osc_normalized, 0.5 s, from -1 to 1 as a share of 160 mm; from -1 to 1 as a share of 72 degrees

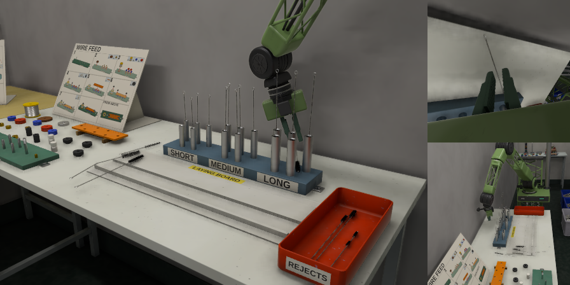R 762 -303 828, -34 -9 -94, -82 -45 34, 16. Base. Camera 292 669 1206, 58 -74 -33, -79 -62 -1

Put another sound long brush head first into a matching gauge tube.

[-0.031, -0.010, -0.162, 0.000, 0.000, 0.000, 0.69, 0.000, 0.000, 0.000]
